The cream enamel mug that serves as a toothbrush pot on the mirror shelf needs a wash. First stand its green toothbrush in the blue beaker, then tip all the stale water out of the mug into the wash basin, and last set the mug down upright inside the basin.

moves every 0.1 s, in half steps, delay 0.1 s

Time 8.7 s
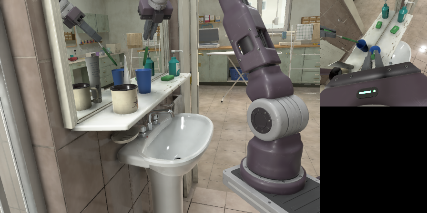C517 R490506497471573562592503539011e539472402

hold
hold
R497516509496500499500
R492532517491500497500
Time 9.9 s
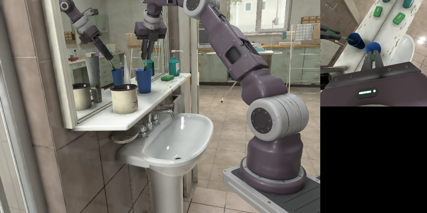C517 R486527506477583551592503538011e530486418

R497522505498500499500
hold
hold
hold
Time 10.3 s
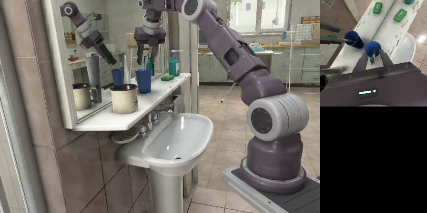C517 R486531507478584549592502538045e529489420

hold
hold
hold
R503484491500500500504
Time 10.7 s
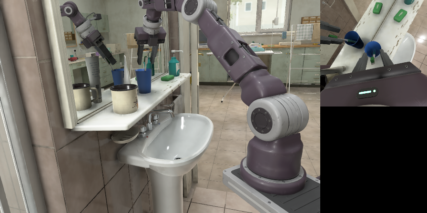C517 R485531507478584549592502538045e529489420

R508464479500500500512
R515438460
R521424444500500500524
R523428422502496499500
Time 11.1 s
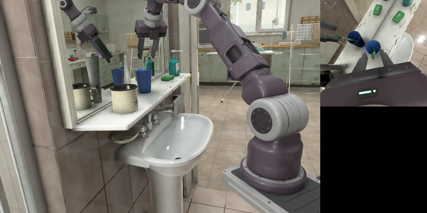C517 R487523502477584550592502538045e531485417

R520446404500492500536
R515472389500490500500
R510492378499488498531
R505506377499486498500
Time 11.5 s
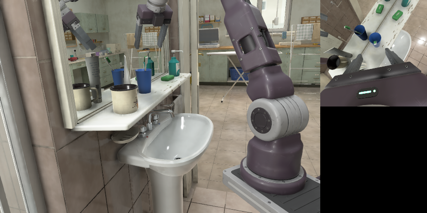C517 R491514480474583550590502544092e542468395

R501512379499484498511
R492524383500482500500
R483540386500480500505
R470560400500476500500
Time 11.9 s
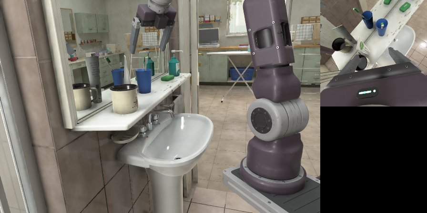C517 R490517460470582548585501552108e549462381

R461574418500474500500
R452584437500474500500
R453582455500478500500
R460568470501484502500
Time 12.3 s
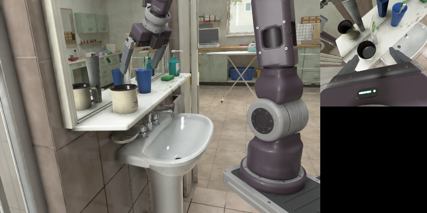C517 R483531445462582544576500565108e551461373

R472550481501488502500
R485526492
R493510498
hold
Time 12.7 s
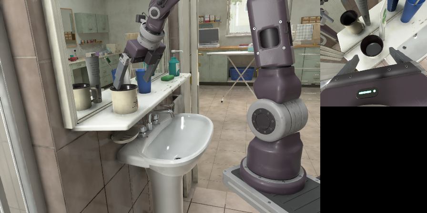C517 R478539442459581542571500571108e549461375

hold
R500500500
R495508504
R489522512
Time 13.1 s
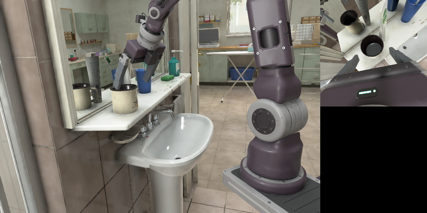C517 R478540442459581541571500570108e549461376

R481538520
R476548524
R472554525
R473554527
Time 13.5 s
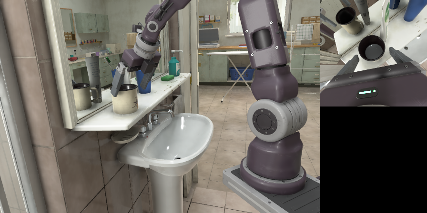C517 R474547446459581541571500571108e544463381

R474550526
R479542521
R486528515
hold
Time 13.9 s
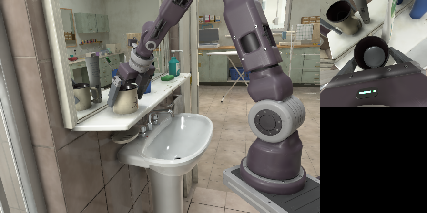C517 R469557450459581541571500571108e535467387

R497502503
hold
R500500500500500500460
R500500500500500500460
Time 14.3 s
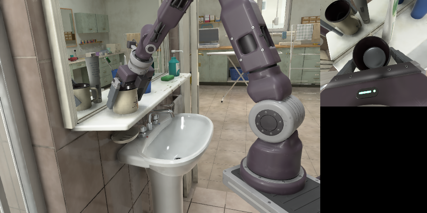C517 R469558451459581541571500571108e533467387

R500500500500500500460
hold
R500500500500500500460
R500500500500500500490
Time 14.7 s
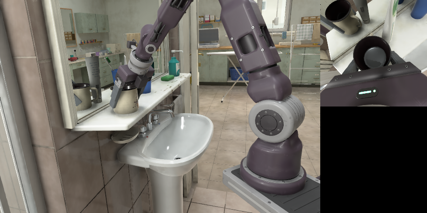C517 R469558451459581541571500571085e533467387

R500500500500500500490
R500500500500500500490
hold
hold
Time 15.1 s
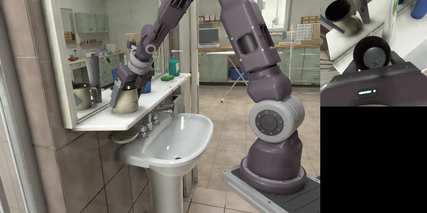C517 R469558451459581541571500571085e533467387

hold
hold
hold
hold
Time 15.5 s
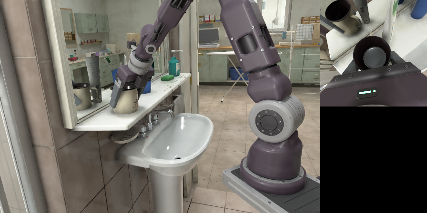C517 R469558451459581541571500571085e533467387

R510486491
R521472481
R538462468500502500500
R550462456499504498500
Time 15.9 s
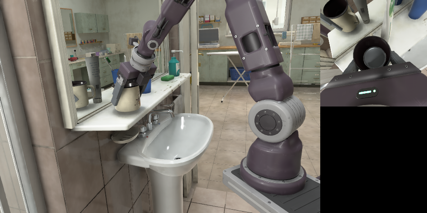C517 R471554449459581541571500570085e536466386

R571470443497510497500
R587484441494514495500
R601502455495514497500
R608518478497512497500
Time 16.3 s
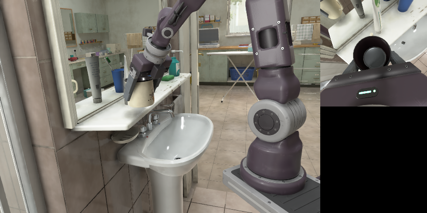C517 R486549439463582543576500565085e548461375

R601538516
R588550549499506498500
R572556568500502500500
R563552573502500499500e466512562
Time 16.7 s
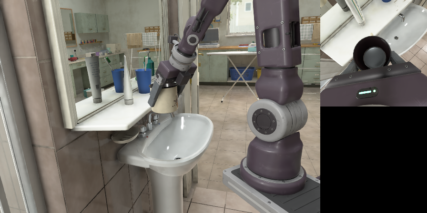C517 R504557443465583543578501562085e553461371

R557554579502500501500e458520575
R550558583503500503500e456528590
R543564587502504506500
R531568591502508508500
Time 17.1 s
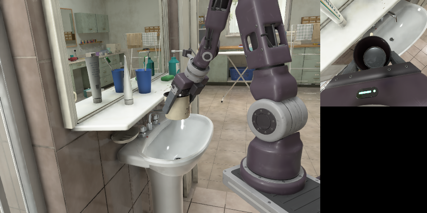C517 R514569458463582544578502563085e546464387

R517572591500512513500
R502574589499516517500
R486578588497520520500
R473578583498522521500
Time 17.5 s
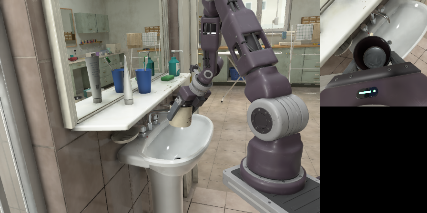C517 R516585477458578546583512554085e538479413

R462574576496524522500
R457568567497524524500
R459554552496520520500
R469538536498514515500
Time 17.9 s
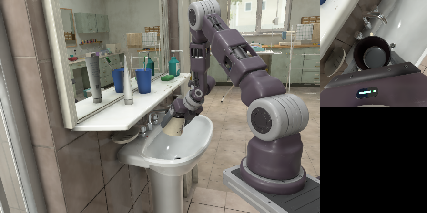C517 R509598490455574550587525542085e533492424

R483518520498508507500
hold
hold
hold
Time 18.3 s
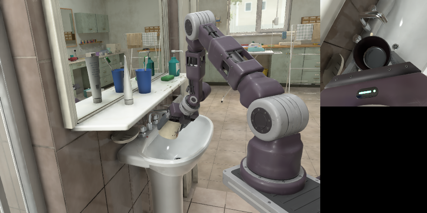C517 R506601493454572552588529538085e531498429

R500500500
R500500500499502504500
R496498501496506514500
R494498502490514528500
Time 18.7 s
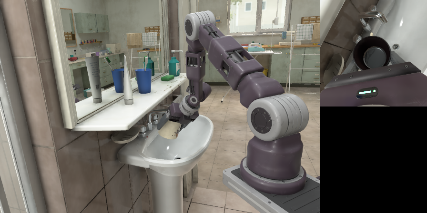C517 R506601493452571552587533536085e532498429

R491496505483522542500
R491496505478528552500
R492494507473532556500
R496492507472532554500e567522528
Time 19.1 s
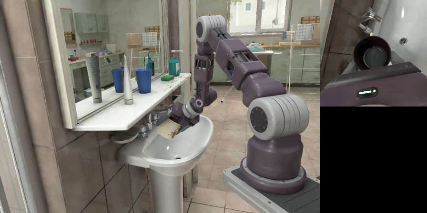C517 R504601494441562552579559518085e539501433

R498494507471532550500e562524525
R502496506472530546500
R504498505473526542500
R506498507476522538500
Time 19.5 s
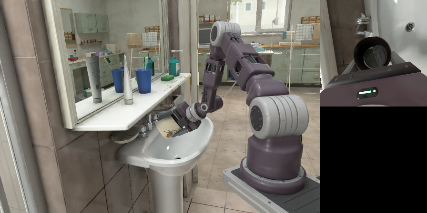C517 R504600496433550555552584487085e553506439

R508500506477520536500
R507500504477518534500
R507502504476516532500
R507502504476516532500
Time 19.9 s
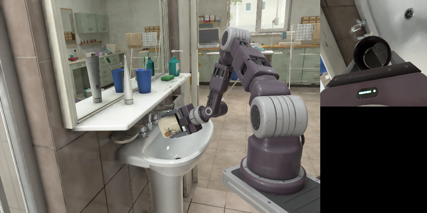C517 R505600497430544556531590469085e560510441

R509500503476516532500
R509498503476514532500
R512498505476514532500
R512498505474514533500
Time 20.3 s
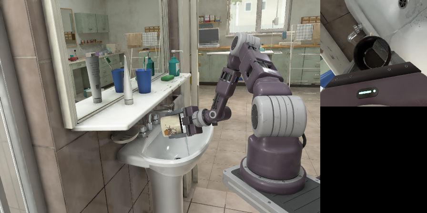C517 R507600498427537557507588452085e568515443

R514498504472512533500
R514496504471512536500
R514492504468514539500
R514490504464514540500
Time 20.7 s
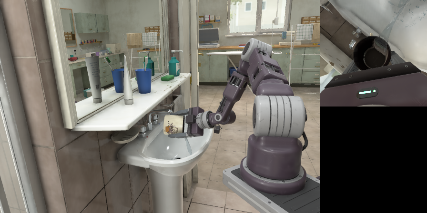C517 R510599499424530557479573435085e579521443

R516490504460512541500
R516492504458512542500e559530489
R515492502458512542500
R513492502461510539500
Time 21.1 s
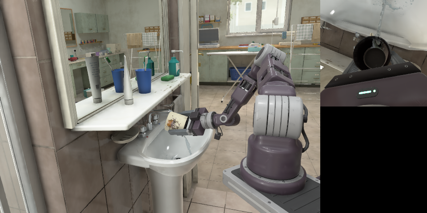C517 R512598499421525557459548422085e587525441

R511494501469508530500
R507496502480506518500
R502498501490504509500
hold
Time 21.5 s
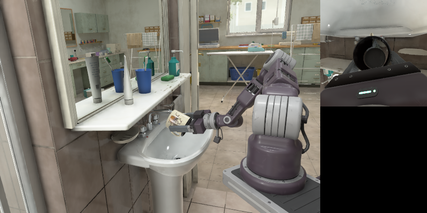C517 R514597500420521557448524418085e594530440

hold
hold
hold
hold
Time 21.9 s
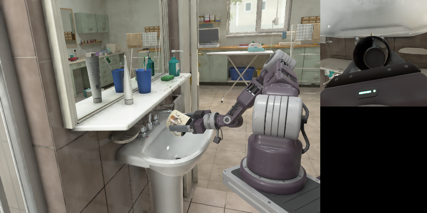C517 R514597500420521557448523418085e594530440

hold
hold
hold
hold
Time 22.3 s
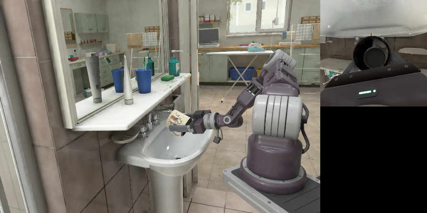C517 R514597500420521557448523418085e594530440

hold
hold
hold
hold
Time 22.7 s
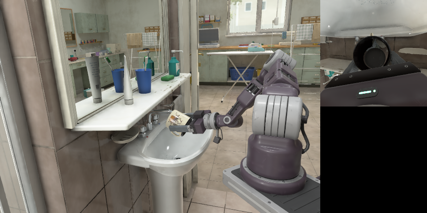C517 R514597500420521557448523418085e594530440

hold
hold
hold
hold
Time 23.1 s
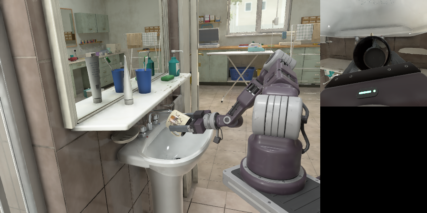C517 R514597500420521557448523418085e594530440

R499502496508496491500
R496504495519490480500
R493506492533484465500
R493508492543480456500
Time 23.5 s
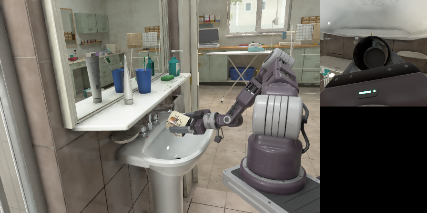C517 R514597499420523555454534418085e593529440

R493510490551478447500
R496512493552476443500
R497512497552474443500
R499514498551472441500
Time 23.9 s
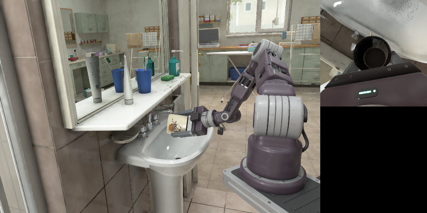C517 R513600497422534552485571432085e584521441

R502514501552470443500
R507516504549470441500
R511518509549468441500
R514518512547466440500
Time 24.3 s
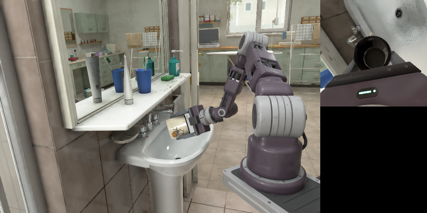C517 R513603498427546550529588462085e573514442

R522520518542464439500
R528520525540464438500
R537524533536462437500
R541526538533460436500
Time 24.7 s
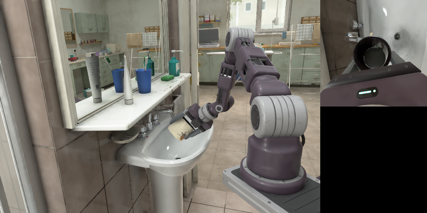C517 R519607502438562548572569503085e560510441

R544528541531460436500
R540534542530460439500
R534546544528462440500
R523560543525466443500
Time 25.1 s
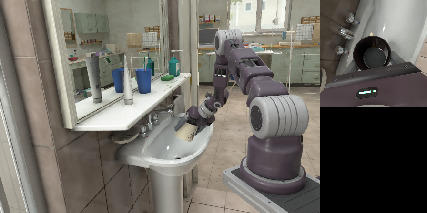C517 R526614511454576547588531536085e552513442

R509574539521472452500
R495580531516480464500
R486576523510488478500
R482566516505494488500
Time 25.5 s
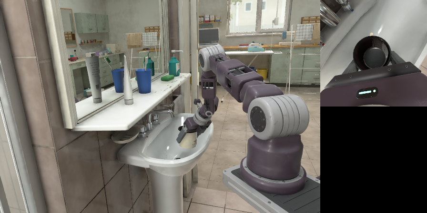C517 R527627517467581549586504551085e543523444

R482556510503498495500
R481546506
R480540504
R485534505
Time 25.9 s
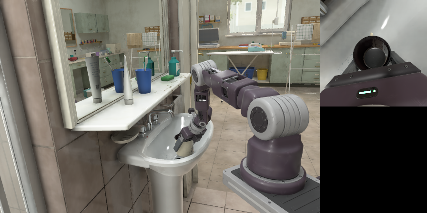C517 R523638519469581550585500553085e537536445

R487530504
R487528504
R488526502
R490524503
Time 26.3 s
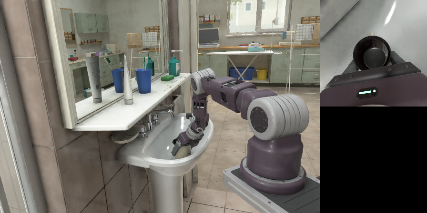C517 R520644520469581550585500553085e536541445

R492520502
R494518502
R494512502
hold
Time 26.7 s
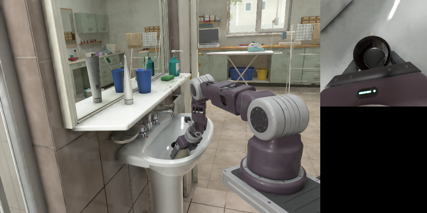C517 R519648520469581550585500553085e535546445

hold
hold
hold
hold
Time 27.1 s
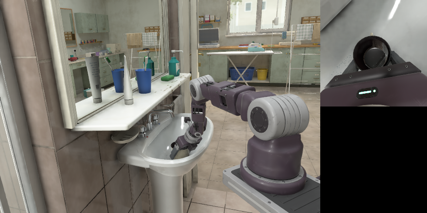C517 R519648520469581550585500553085e535547445

hold
hold
hold
hold
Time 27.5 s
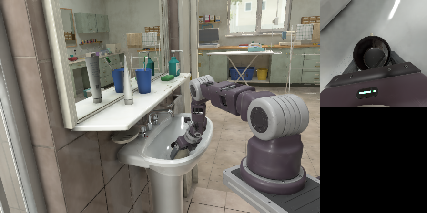C517 R519648520469581550585500553085e535547445

R500502500500500500521
hold
hold
hold
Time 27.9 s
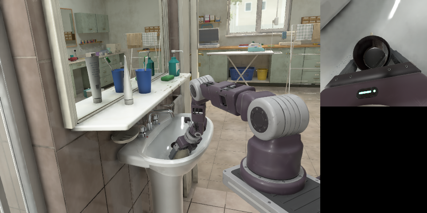C517 R519648520469581550585500553106e535547445

hold
R505486494
R511466486
R515440475
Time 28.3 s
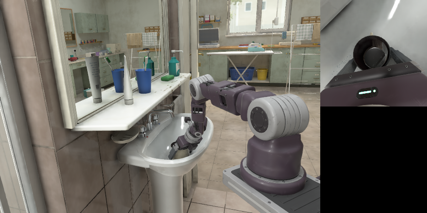C517 R520645519469581550585500553106e534544445

R521420465498500499500e497402490
R523406460e504390486
R525400457
R525402457
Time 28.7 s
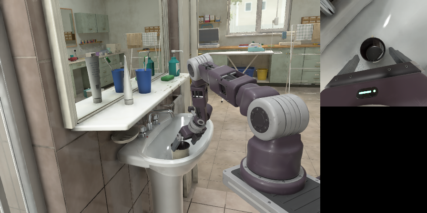C517 R523631513469581550585500553106e534529443

R525404459
R523420464498500499500
R517440472
R508466485
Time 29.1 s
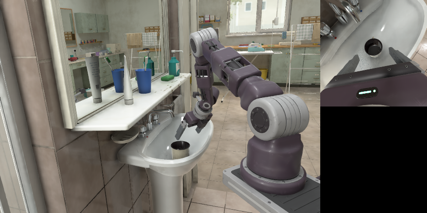C517 R528612505470581550585499553106e535507436

R504486493
hold
hold
hold
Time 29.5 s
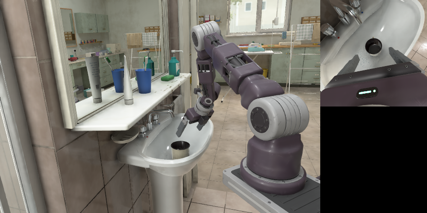C517 R529611504470582549585500553106e536505435

hold
hold
hold
hold
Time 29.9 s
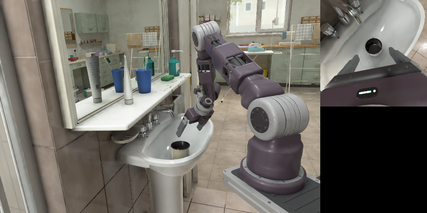C517 R529611504470582549585500553106e536505435

hold
hold
hold
hold
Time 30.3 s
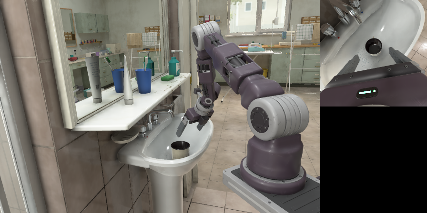C517 R529611504470582549585500553106e536505435

hold
hold
hold
hold
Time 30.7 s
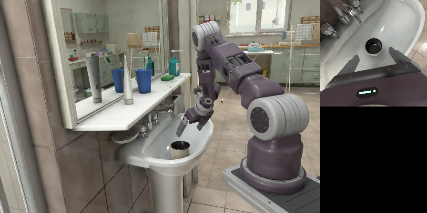C517 R529611504470582549585500553106e536505435

done
